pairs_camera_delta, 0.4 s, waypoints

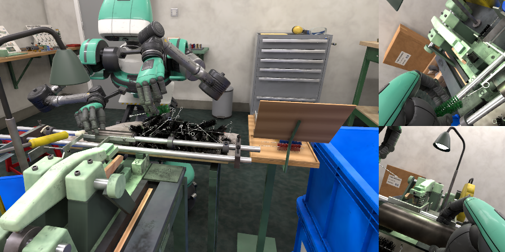R -289 25 785, 31 90 -32, -16 -28 -95, 41, tips 15 20 124, 23 73 125, 7 79 125, -10 41 61, -21 40 55. L -95 -49 696, 27 91 32, 20 -38 90, 19, tips 15 -29 124, 24 -63 125, 6 -64 125, -10 -42 56, -22 -41 51. Base. Camera 1092, -1 -92 -39

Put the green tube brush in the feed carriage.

R: position x=-1 y=+4 z=+0 rotation rx=+0.7 ry=+0.1 rz=+0.0 grip=-15 thumb thumb_x=+0 thumb_y=+6 thumb_z=-1 index index_x=+0 index_y=-2 index_z=+0 middle middle_x=+0 middle_y=-3 middle_z=+0 ring ring_x=+0 ring_y=+0 ring_z=+0 little little_x=+0 little_y=+0 little_z=+0 | L: position x=-89 y=+28 z=-40 rotation rx=-1.2 ry=+2.1 rz=-4.4 grip=-15 thumb thumb_x=+1 thumb_y=-12 thumb_z=-3 index index_x=-1 index_y=+6 index_z=-2 middle middle_x=+0 middle_y=+4 middle_z=-2 ring ring_x=+0 ring_y=+0 ring_z=+0 little little_x=+1 little_y=+1 little_z=+0 | base forward=+0 left=+0 turn_left=+0.0
